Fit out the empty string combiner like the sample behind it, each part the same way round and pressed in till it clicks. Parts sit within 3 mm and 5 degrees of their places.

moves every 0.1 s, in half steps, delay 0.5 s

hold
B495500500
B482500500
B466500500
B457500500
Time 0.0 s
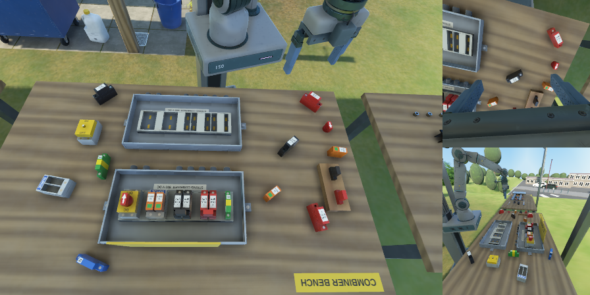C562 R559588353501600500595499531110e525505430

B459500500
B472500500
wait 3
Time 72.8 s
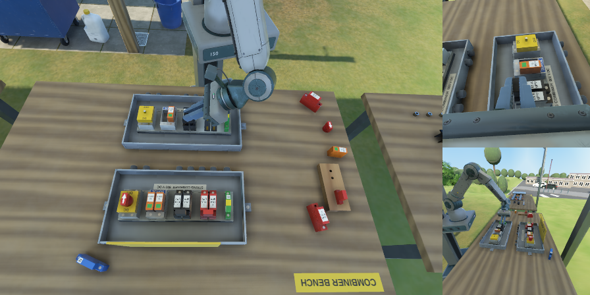C562 R482629343420560500500500600010e502530398

R500512500
R500516500
R502520498
R502524498
R502530498
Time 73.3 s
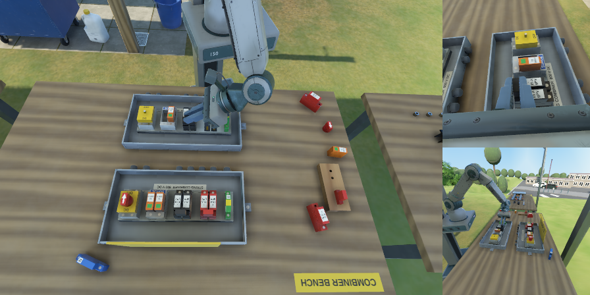C562 R482632343420560500500500600010e502532396

R500502498
hold
hold
R500502498500500498500
hold
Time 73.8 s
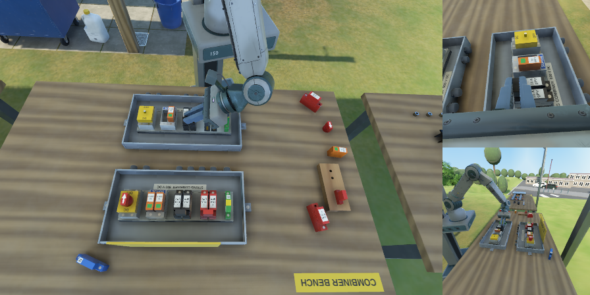C562 R482632343420559500500500600010e503533395

hold
R500500500500500500500
hold
hold
hold
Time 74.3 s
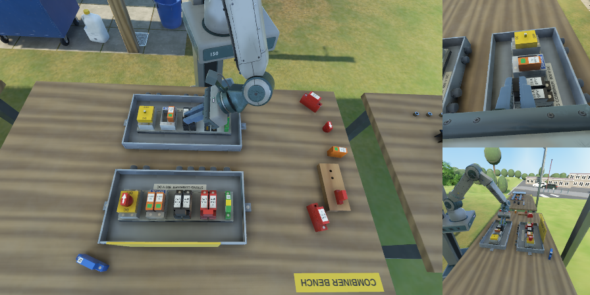C562 R482632343419559500500500600010e503532396

R500500500500500500510
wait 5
R508486500500500498500
R518470499500498498500
R530464499500494498500
R544472498500490498500
R570482493500478498500
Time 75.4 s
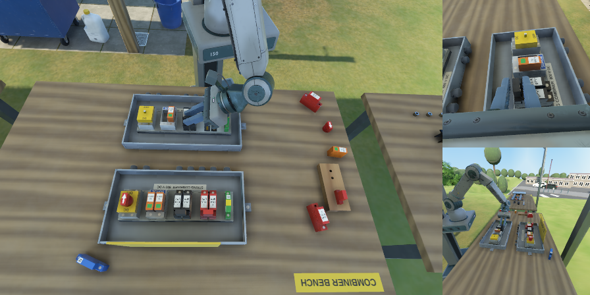C562 R482632343420559500500500600020e503532396

R596488490502468498540
R616494489502460496540
R622498489502458496525e536494509
R624502489500456496500e534498507
R626504489502456496500e536500505
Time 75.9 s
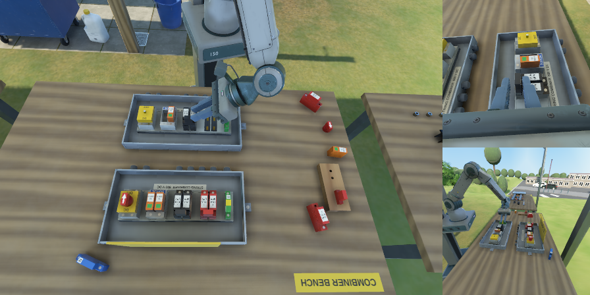C562 R491625342421561494492500600020e506528400

R626504489502454496500e536502503
R626504489502454496500
R626508489502456496500
R628508491504456496500
R628508491504454496500
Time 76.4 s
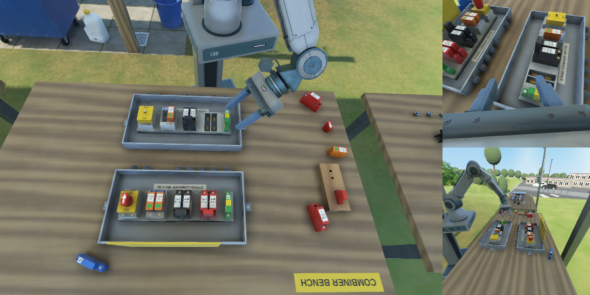C562 R522625339430564466456500590062e516526402

R626508491504454496500
R628510491504454498500e531522487
R628512491504456498500e529526483
R626514491504456498500
R624514489502456496500
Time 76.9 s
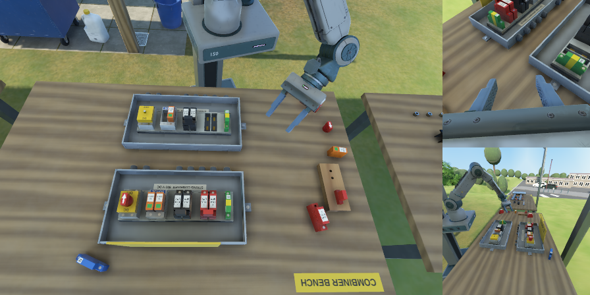C562 R554626336451567444425500566062e526528402

R610516489502460498500
R592518490502466498500
R562516491502476498500
R538514492502486498500
R516508493500494500500
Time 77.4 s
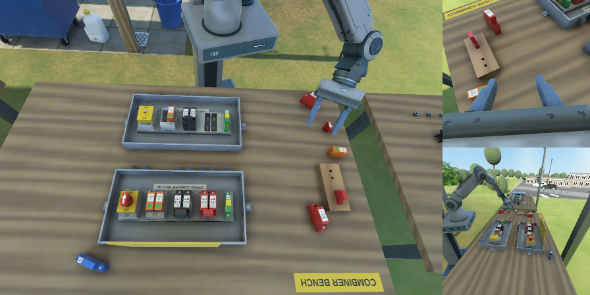C562 R587630334477570432405500532062e535535398

hold
hold
hold
hold
R498514492
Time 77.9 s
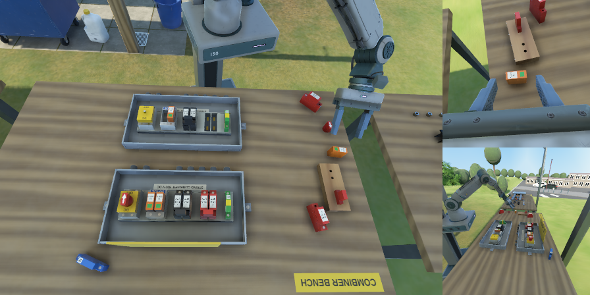C562 R601633332490571430401500514062e539540396

R495528484502500500500
R493544474
R493548470
R495542474500498498500
R497528482
R500514492
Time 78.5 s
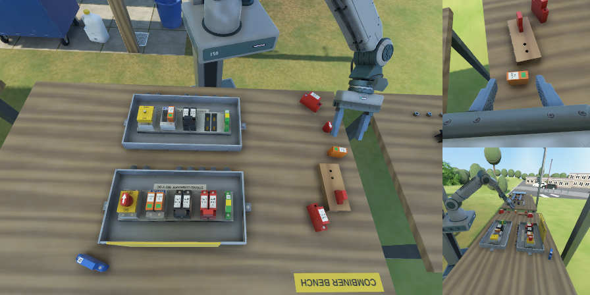C562 R601636330490571430401500514062e540542394

hold
hold
R498498500500500500460
R498498500500500500460
R500500500500500500460
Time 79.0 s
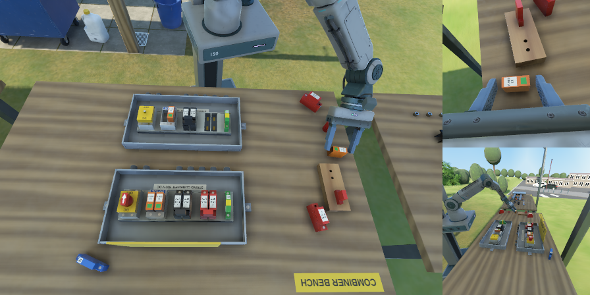C562 R600645325491571430401501513062e541548390

R500500500500500500490
R500500500500500500490
R500500500500500500490
hold
hold
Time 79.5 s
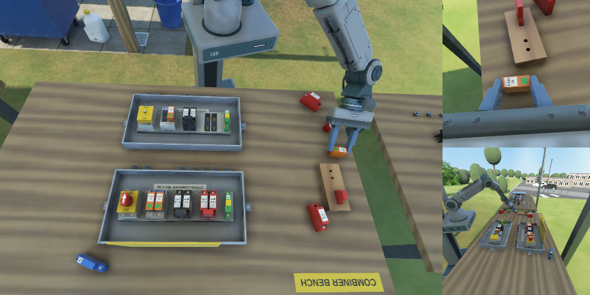C562 R600645325491571430401501513043e540548390

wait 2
R494486502500498500500
R484472503500494500500
R458458506500486500500e446454512
R432454507500476500500
R410452510500468500500
R400454514500464500500
R395460516500462500500
R393464516502462500500
R393466518502460500500
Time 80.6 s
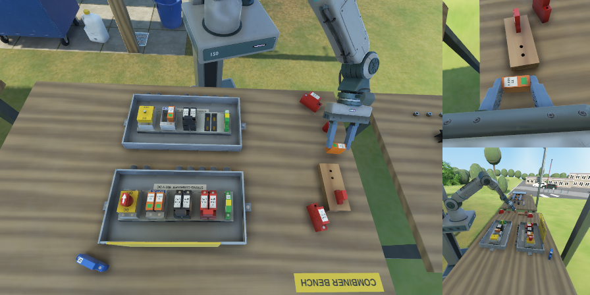C562 R593638326498571430400501503043e531539393

R393466518500460500500
R391470519500460500500
R391472519500460500500
R391474519500460500500
R389474519500460500500
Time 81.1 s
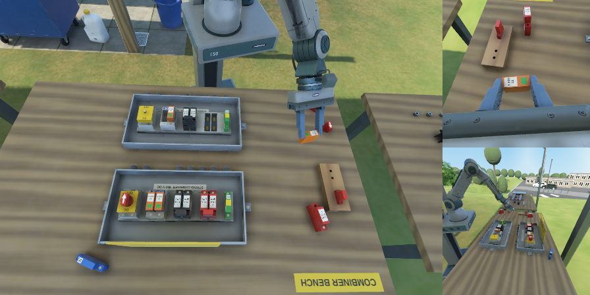C562 R566627330522571433405501470043e506522407

R389476517500460500500
R389478517500460498500
R387480517500460498500
R387482519500460498500
R387486521500460500500
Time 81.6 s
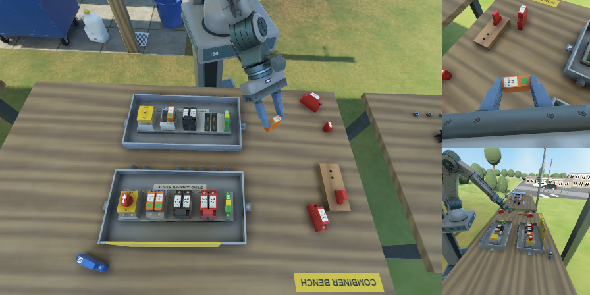C562 R539620335543571444421501439043e474520421

R387490521500460500500
R387494521500458500500
R387498521500458500500
R385506521502460500500
R387514521502460500500e453560488
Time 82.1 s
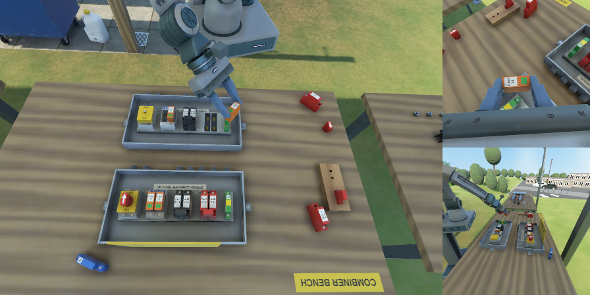C562 R510615340561570462447500415043e451528434

R393528520500462500500e453568480
R403542518500466500500e461568476
R430558513500474500500e471562473
R462566506500484500500
R486558501
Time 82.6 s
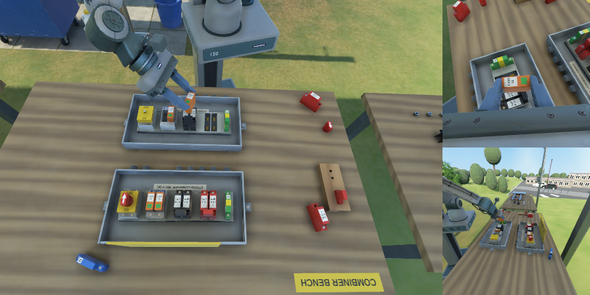C562 R480615346570570486481500402043e438540436

R498540498500498500500
R500520498
hold
hold
R502498500
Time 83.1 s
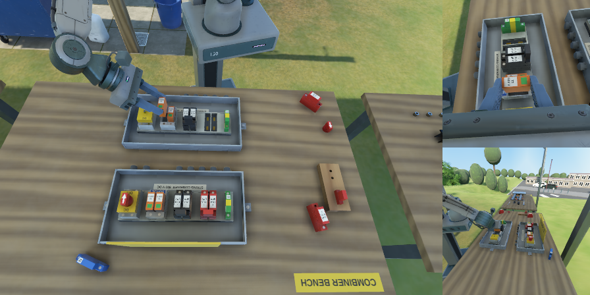C562 R464628349572570500500499400043e431554431

hold
hold
hold
R502498500
hold
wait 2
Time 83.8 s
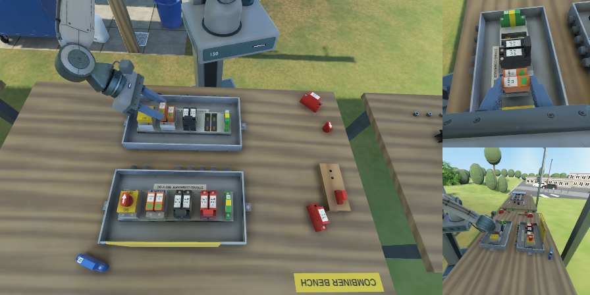C562 R465631349572570500500499400043e430556430

R500502502
R500504502
R500508502
R500510502
R502512502
R500512500
R500512500
R500512500
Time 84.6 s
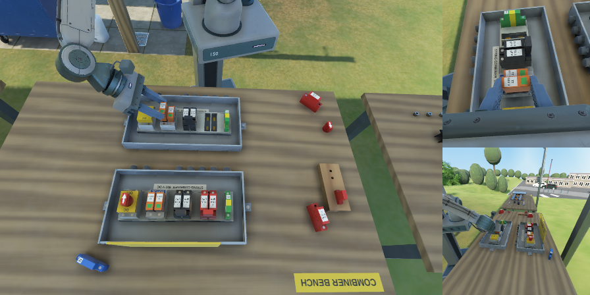C562 R465631349572570500500499400043e430556430

R500512500
R500512500
R502512500
R502512500
R502518500
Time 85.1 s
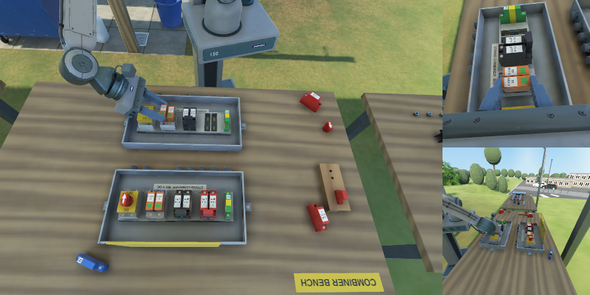C562 R465634349572570500500499400043e430557430

R502522500e494516498
R502528500502500502500
R502532500
R500500498500500502500
R500500500
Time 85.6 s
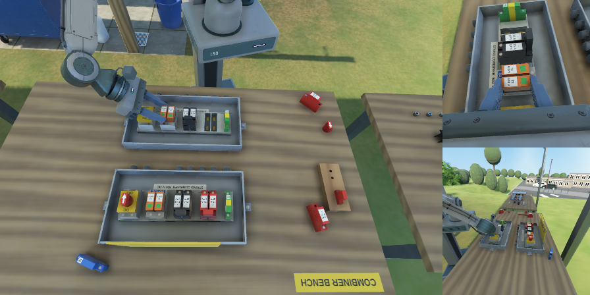C562 R465636349572569499500499400043e429558429

R500500500500500502500
hold
hold
hold
R502500500500500502510
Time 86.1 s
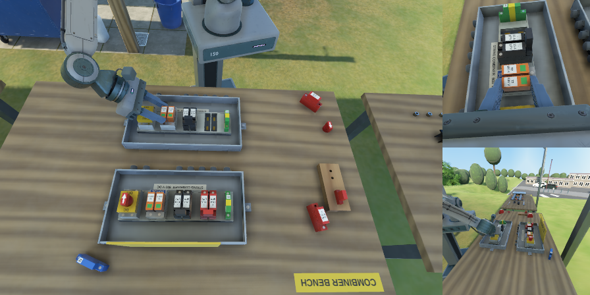C562 R465636349572569500500500400043e429559429

hold
hold
hold
hold
hold
hold
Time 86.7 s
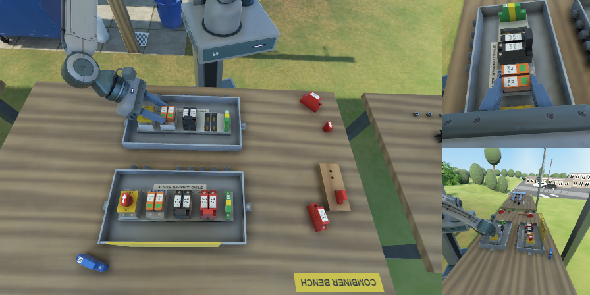C562 R465636349572569500500500400053e429559429

hold
R498500502
R498502502
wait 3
R496484500
R490468498
R494456494500504500500
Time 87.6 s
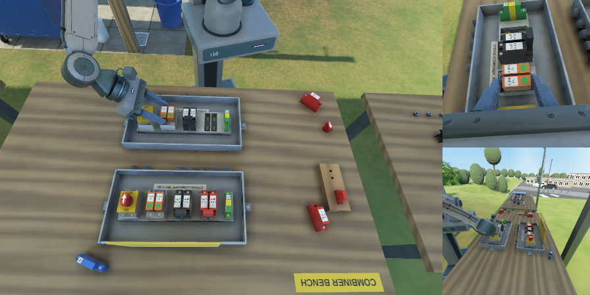C562 R465636349572570500500500400053e429559429

R507458486500508500500
R537464470500516500500
R566472455500526500483e520470495
R590478444500532500500e526466489
R600484438500536500500e531466483
R603490436500538500500e537466474
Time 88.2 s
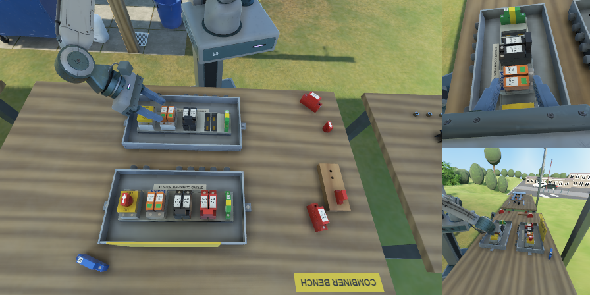C562 R464630349572570499498500400053e431554430

R604494438500538500500e543466470
R604496438500536500500e549468464
R604498438498536500500e554470458
R603500436498538500500e562470453
R602500438500538500500e572470449
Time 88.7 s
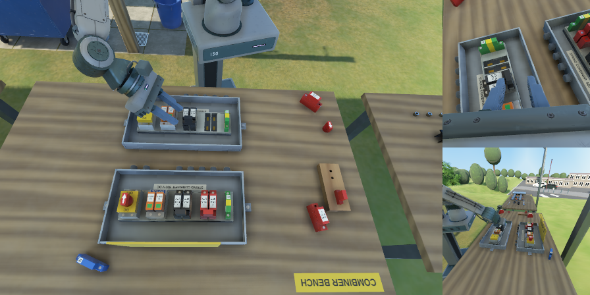C562 R483624336569570481474500404036e438546426

R602502438500536500500
R602504438498536502500
R602504438498536502500
R602504440500536500500
R602506438500536500500
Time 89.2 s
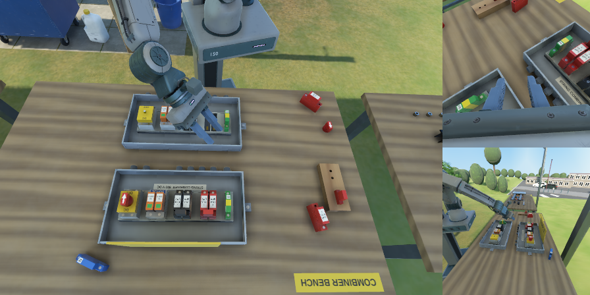C562 R509623320560570461444501417036e453538415

R600510440500536500500
R596508442498534502500
R586508446500532502500
R582508447500530502500
R582510447500530502500
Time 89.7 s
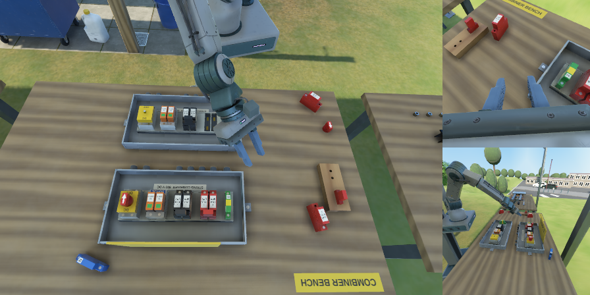C562 R535625304545570445421502438036e482532401

R582512449498530502500
R574514451498526500500
R560514459498520500500
R539514468500514502500e596558508
R525510483500508502500e562542507
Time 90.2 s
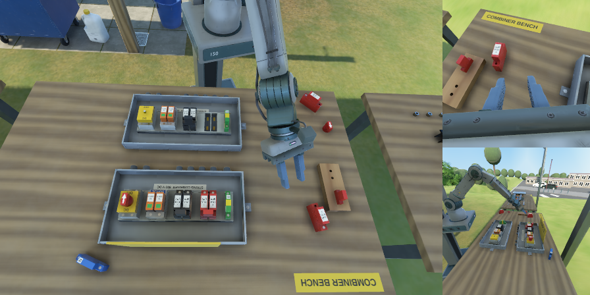C562 R558628290527571435407502463036e523534395

R512506492e528522503
hold
hold
R500500502
R500504498
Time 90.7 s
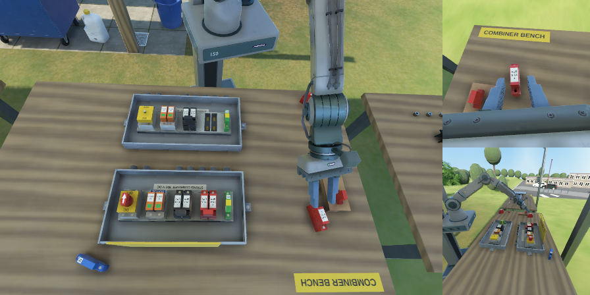C562 R573631280515571431402501480036e552548397

R500516490
R501532482498500500500e505530484
R503546474e507546476
R505546472e505550474
R503538476e501542478
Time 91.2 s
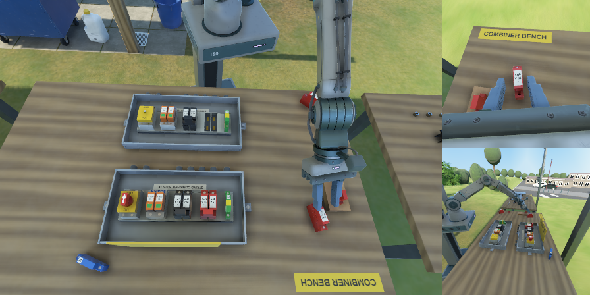C562 R574632279514571431402501481036e553549396

R501524484e499526486
Re500512494
hold
hold
R500500502500498500464
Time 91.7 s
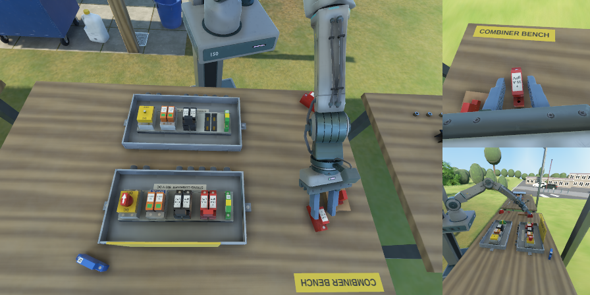C562 R574641274514570430402501481036e554559391

hold
R498500500500500500500
hold
hold
hold
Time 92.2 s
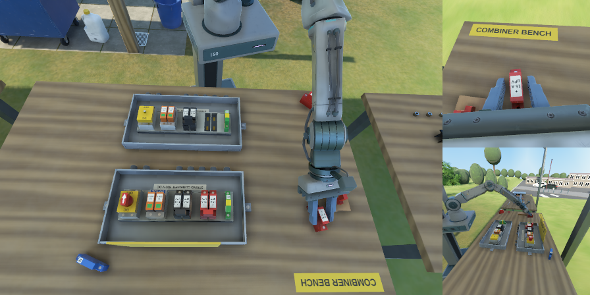C562 R574643272514570430402501481035e554560390

R498486504500496500500
R492472508500488500500
R477464523500474500500e418436491
R466466537502460500500e367426481
R460466548502446500500e333432481
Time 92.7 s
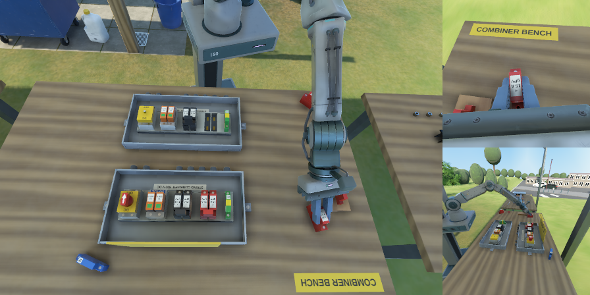C562 R574643272515570430402501480017e554560390

R458466552500440498500e329452487
R456470556500438498500e348472494
R456472558500438498500
R452476560500436500500
R452480560502436500500
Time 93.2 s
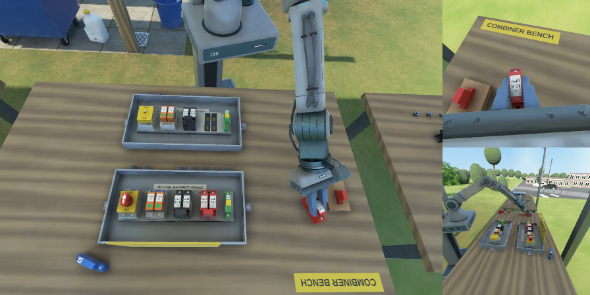C562 R569636279531571437410500456017e530546388

R450482560502438500500
R449484562502438500500
R447486562502438500500
R447488562502438500500
R447490562502438500500
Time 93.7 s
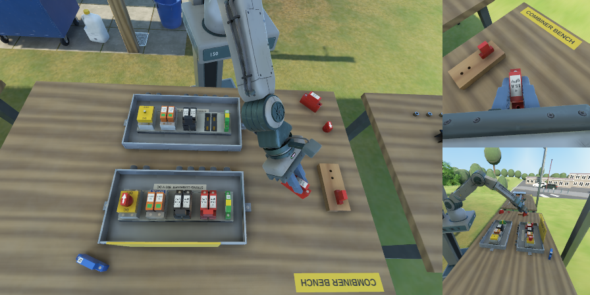C562 R557629294560570461446500416017e500542389

R445490562502438500500
R443490562502438500500
R440492561502438500500
R440494561502438500500
R438496561502438500500
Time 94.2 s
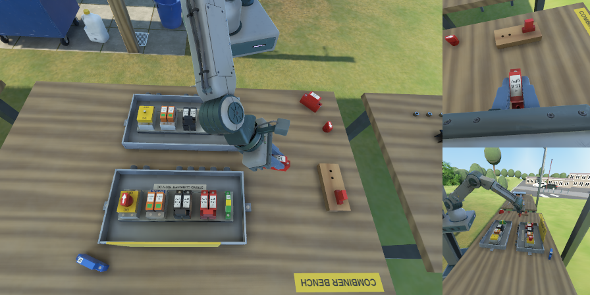C562 R544625309571570497496500400017e489544389

R438496561502438500500
R436498561502438500500
R436500561502438502500
R436504559500438502500e496504498
R436506557500438502500
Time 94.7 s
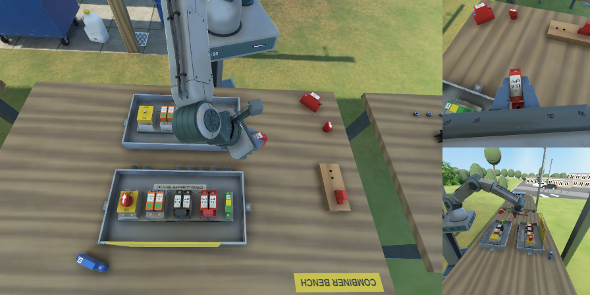C562 R530623324563570534548499412017e485549386

R434512555502438500500
R434518553502438500500
R436526553502440502500
R444536544500448502500
R455546534500458502500
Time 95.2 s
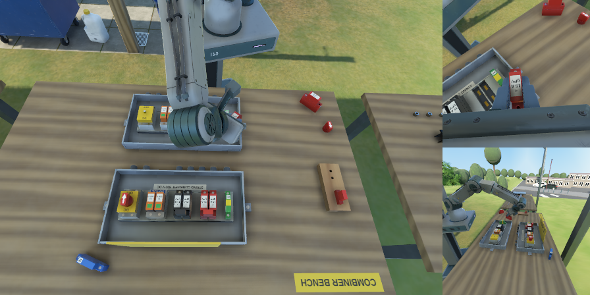C562 R514623339537571561586499449017e484550386

R473546521500474500500
R486536511500486500500
R494520502
hold
hold
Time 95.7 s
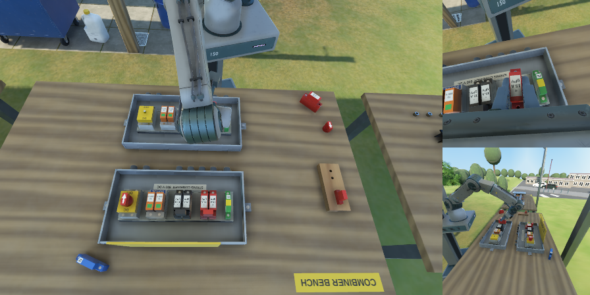C562 R499631351505571571600499494017e484549387

hold
R502502500
R502506500502502500500
R500508500
R500510500
R500510500
R500512500
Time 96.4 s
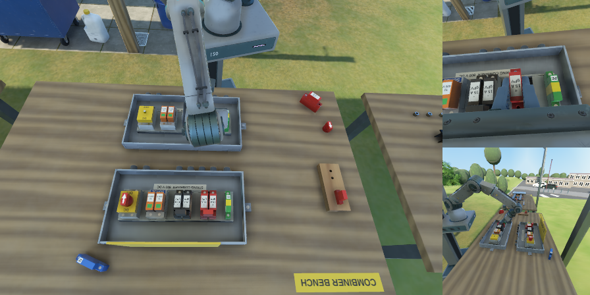C562 R498636352500571571600499500017e484550386

R500512500e492510496
R500514502
R500512502
R500516500
R500520500
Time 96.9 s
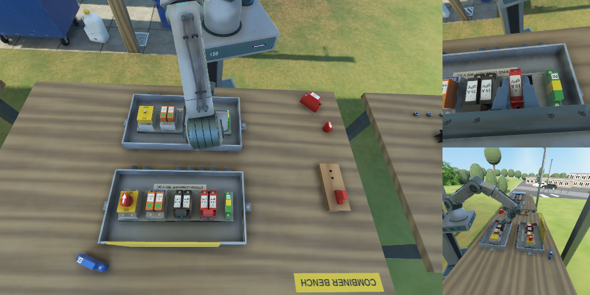C562 R498638352501570571600499499017e484552385

R500524502
R500530502
R500502498
R500502500
hold
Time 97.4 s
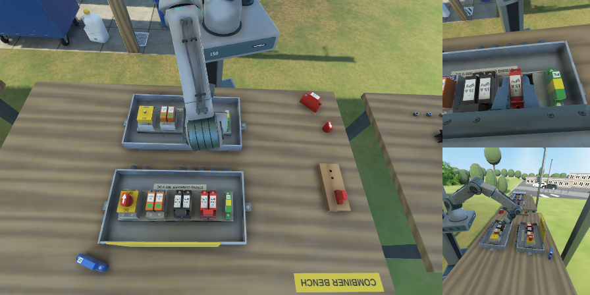C562 R498640352501570571600499499017e483554384

hold
hold
hold
R500500500
hold
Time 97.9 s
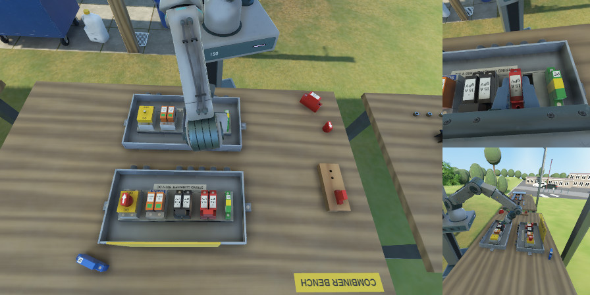C562 R498640352501570571600499499017e483553385

hold
hold
R500500500500500500510
hold
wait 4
R500484494
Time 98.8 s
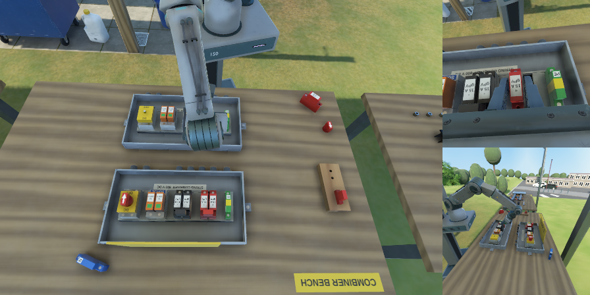C562 R498640352501570571600499499027e483553385

R502468490
R507454484500504500500
R519450483500508500500
R545454486500520500500
R572462491500532500500
R594474496500544500500
R604484498500548500519
R610490501500550500500e508478512
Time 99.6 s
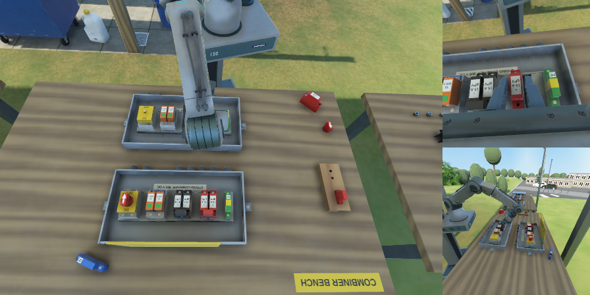C562 R499633350502570571600499498027e485551385

R610494501500552500500
R608498502500552498500
R608502502500550498500
R610504503500550500500
R608506502498552500500
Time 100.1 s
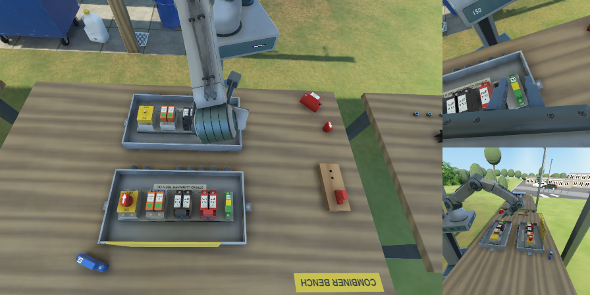C562 R519625348524570567594500466046e489546387

R608506502498552500500
R606508502498550500500
R608512502500550500500
R606514502500550500500e523480517
R604516502498550498500
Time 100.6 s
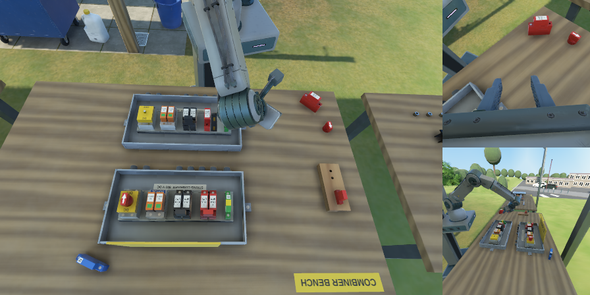C562 R547625348551570551570500429046e494539392

R600516502498548500500
R588518502498542500500
R574518501500534500500
R550518500500522500500
R532516501498512500500
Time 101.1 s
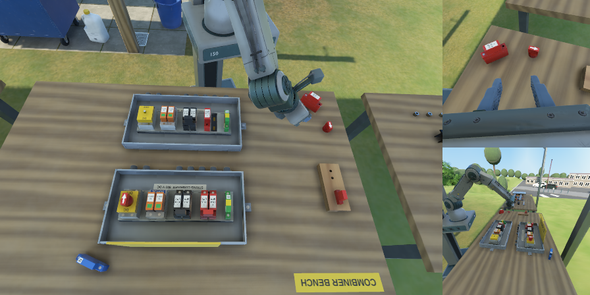C562 R575628349567570524533501406046e500533396

R514510499498506500500
hold
hold
hold
R508518502500502500500
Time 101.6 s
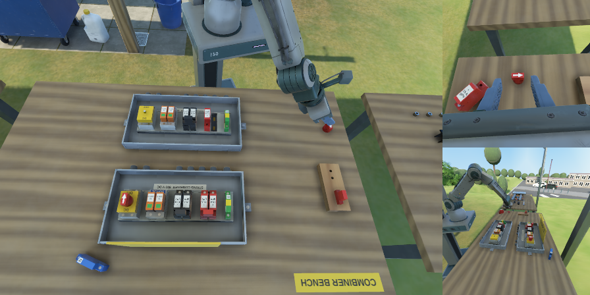C562 R593632349571570504504501400046e507533396

R516536501500504500500
R526556501500504500500
R530562501
R526554501500502498500
R518536501
R508518500
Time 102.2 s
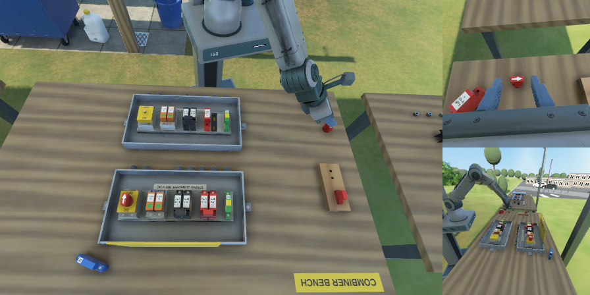C562 R595635349571570501501500400046e508535393

hold
hold
R498498500500500500460
R500498500500500500460
R500500500500500500468
